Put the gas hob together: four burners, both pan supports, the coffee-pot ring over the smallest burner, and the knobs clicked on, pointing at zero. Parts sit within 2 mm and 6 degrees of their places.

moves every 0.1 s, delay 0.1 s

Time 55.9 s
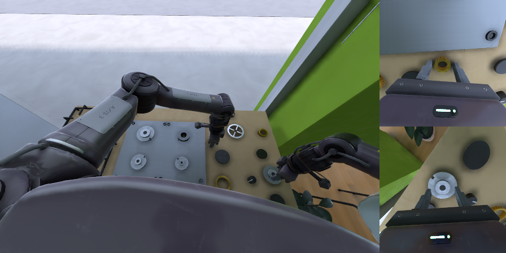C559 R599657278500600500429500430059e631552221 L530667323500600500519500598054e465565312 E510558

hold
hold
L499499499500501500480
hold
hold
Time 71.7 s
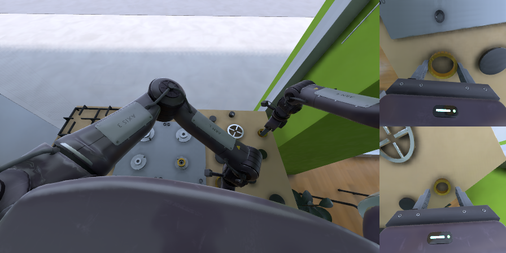C559 R606660336500600500567500574064e611551272 L538664268500600500526500597071e483565304 E510558

L462482523
L454486528e453482521
L450489531e449482517
L450491531e445483513
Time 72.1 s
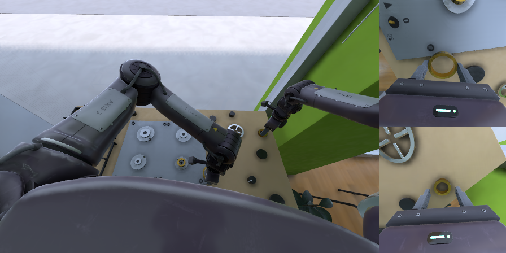C559 R606660336500600500567500574064e611550272 L521658279500600500526500597071e467558312 E510558

L451493530e445483508
L450494530
L450495531
L450496531
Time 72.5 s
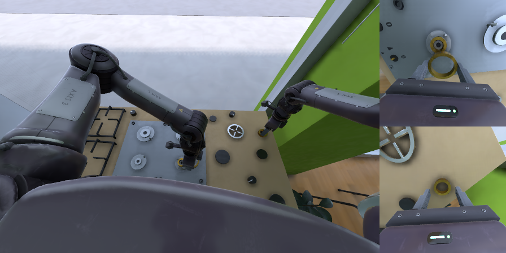C559 R606660336500600500567500574064e611551272 L499655293500600500526500597071e442550316 E510558

L449496531
L449497531e450486484
L450498530e452492480
L450498531501499500500e453503476
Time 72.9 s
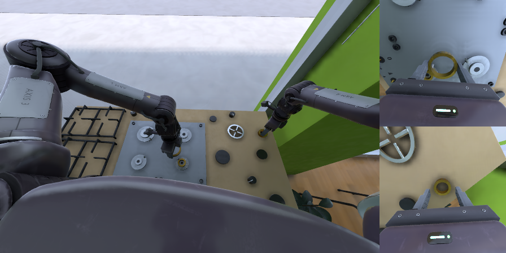C559 R606660336500600500567500574064e612551272 L477654307500600500526500597071e417546310 E510558

L449499531
L450499532e463506474
L450500531
L450502530
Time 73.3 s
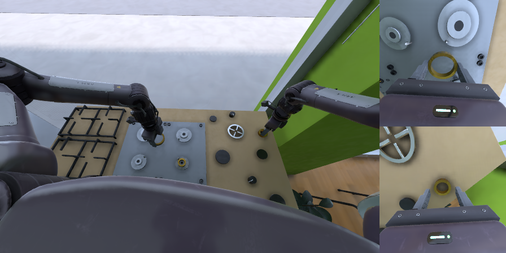C559 R606660336500600500567500574064e612551272 L455654322500600500525500597071e398547299 E510558

L457503527
L468505520
L482506511
L493504504e500507501
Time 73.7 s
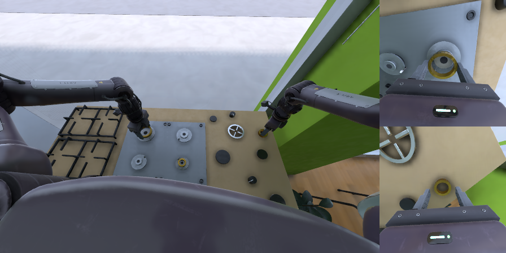C559 R607660336500600500567500574064e612551272 L439656332500600500525500597071e390548291 E510558

Le501507501
hold
hold
L500499499
hold
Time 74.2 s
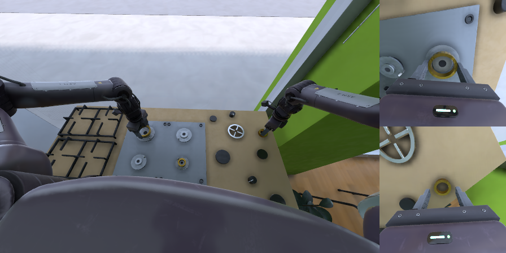C559 R606660336500600500567500574064e612550272 L438657333500600500525500597071e389549291 E510558

hold
hold
hold
L501499498
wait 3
R500507498 L501501498
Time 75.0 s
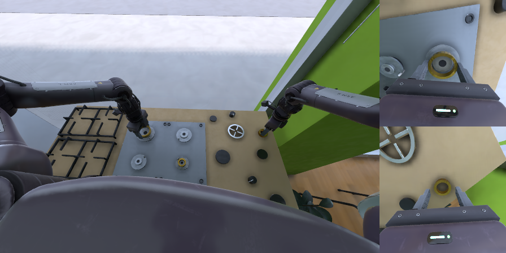C559 R606660336500600500567500574064e612550272 L438657333500600500525500597071e389549291 E510558

R500515497 L501504498
R500517498 L500508499
R501515499 L500509499
R500509499 L500506499
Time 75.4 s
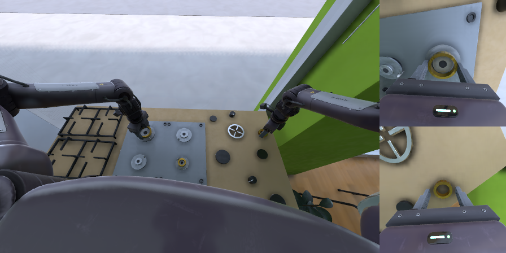C559 R607665336500600500567500574064e611553273 L438659333500600500525500597071e390550291 E510558

L500502499
L500500499
hold
hold
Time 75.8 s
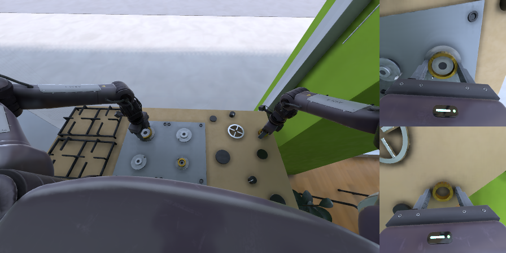C559 R607668336500600500567500574064e610555273 L438661333500600500525500597071e390551292 E510558

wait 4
R501499498
hold
R500500499
hold
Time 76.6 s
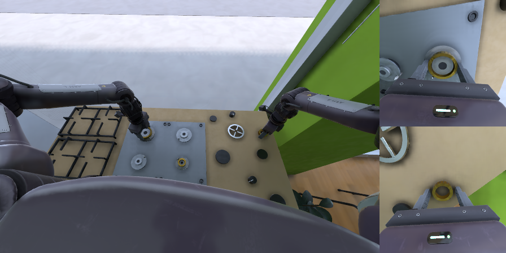C559 R607667336500600500567500574064e610555273 L438661333500600500525500597071e390551292 E510558

R500499499500500500480 L500501499500500500513
hold
hold
hold
L500499499
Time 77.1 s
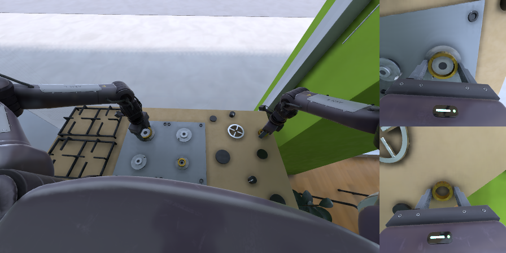C559 R607668336500600500567500574050e610555274 L438661333500600500525500597084e391551292 E510558

hold
R499495498 L500494499
R499487498 L500486499
R489479497500499500500 L496477492500498500500
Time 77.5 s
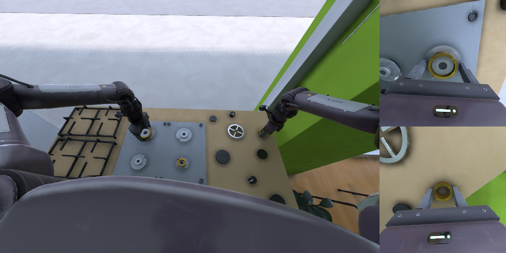C559 R607667336500600500567500574049e610555273 L438660333500600500525500597084e390551292 E510558

R472474492500498501500 L489471480500494500500
R457474488500497500500 L480472467500487500500
R447479486500495500500 L472479456500479500500
R442484486500494500500 L468488450500474500500
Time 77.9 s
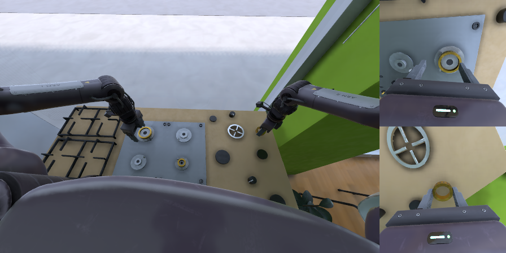C559 R595657333500600500565500576049e612549270 L433649325500600500515500599084e382548281 E510558

R441487486500493500500 L469493448500473500500
R441490486500492500500 L472497452499475500500
R441491486500492501500e481496518 L476501457499479500500
R442493486499492501500e476497521 L481503467499485500500
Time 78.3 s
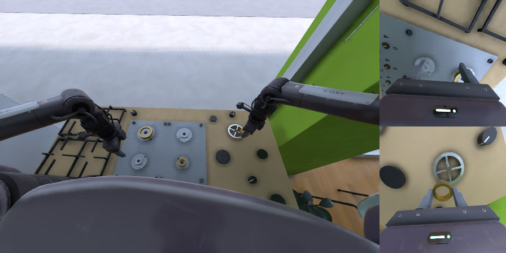C559 R570651328500600501556499583048e610547275 L421645304500600500475500597084e372552254 E510558

R442494486499493500500e474499522 L487504478500492501500
R441495485500492500500 L493504487500496501500
R442495486500492501500 L498502495
R442496485500492501500
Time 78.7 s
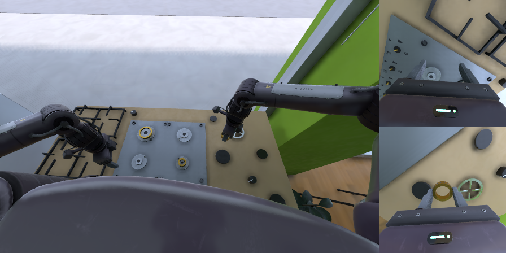C559 R544649322500600500546500589048e598546284 L414648294500600500460500592084e371553240 E510558

R441497485500492500500 L501499499
R441498485500492500500
R441497485500492501500
R442498484500493501500
